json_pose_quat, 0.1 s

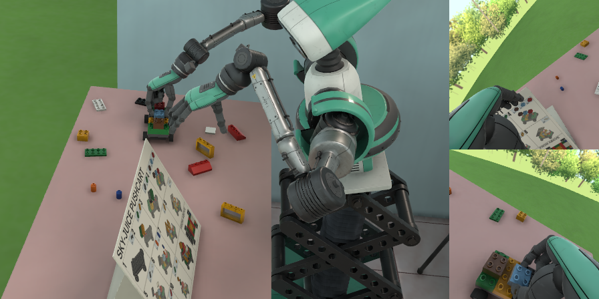R 562 -180 71, -2 24 -97, 100 9 1, 15, tips 16 25 124, 16 66 125, 7 45 63, -10 43 56, -22 42 51. L 415 269 322, 0 0 -100, -100 0 0, 96, tips 15 12 123, 21 -106 124, 4 -106 125, -12 -107 122, -28 -104 102. Base. Camera 349 1708 1251, 0 -82 -57, -100 -6 8
{"right": {"position": [0.562, -0.180, 0.071], "rotation": [0.087, -0.668, -0.734, -0.083], "gripper": 0.015, "thumb": [0.016, 0.025, 0.124], "index": [0.016, 0.066, 0.125], "middle": [0.007, 0.045, 0.063], "ring": [-0.010, 0.043, 0.056], "little": [-0.022, 0.042, 0.051]}, "left": {"position": [0.415, 0.269, 0.322], "rotation": [0.000, 0.707, -0.707, 0.000], "gripper": 0.096, "thumb": [0.015, 0.012, 0.123], "index": [0.021, -0.106, 0.124], "middle": [0.004, -0.106, 0.125], "ring": [-0.012, -0.107, 0.122], "little": [-0.028, -0.104, 0.102]}, "base": [0.000, 0.000, 0.000]}

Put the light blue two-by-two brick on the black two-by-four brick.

{"right": {"position": [0.561, -0.179, 0.070], "rotation": [0.089, -0.668, -0.735, -0.081], "gripper": 0.000, "thumb": [0.017, 0.031, 0.123], "index": [0.017, 0.060, 0.124], "ring": [-0.010, 0.042, 0.056]}, "left": {"position": [0.416, 0.269, 0.322]}}
